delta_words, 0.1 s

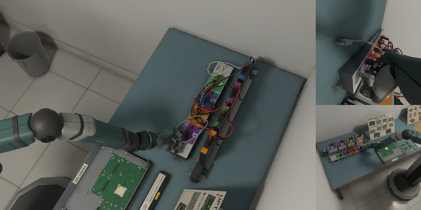R 0 1378 497, 73 56 -40, 48 0 88, 4, tips 18 33 106, 18 59 108, 7 45 65. Base. Camera 1431, -7 89 45, 100 7 0

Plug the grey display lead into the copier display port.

R down 1 close 4t500505497i501496498m500500500 B500500500
